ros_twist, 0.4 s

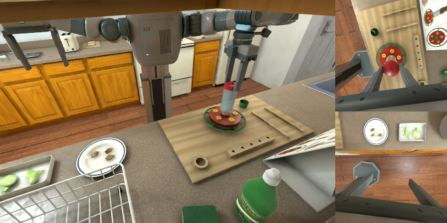R 353 -489 316, 0 0 -100, 0 -100 0, 128. L 529 241 211, 0 0 -100, 100 8 0, 56. Base. Camera 1059 -147 519, -79 16 -59, 22 98 -3

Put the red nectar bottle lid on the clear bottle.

right_twist: {linear: {x: 0.000, y: 0.000, z: 0.000}, angular: {x: 0.00, y: 0.00, z: 0.00}}
right_gripper: {position: 0.128}
left_twist: {linear: {x: 0.000, y: 0.000, z: -0.010}, angular: {x: 0.00, y: 0.00, z: -1.44}}
left_gripper: {position: 0.046}
cmd_vel: {linear: {x: 0.000, y: 0.000}, angular: {z: 0.000}}
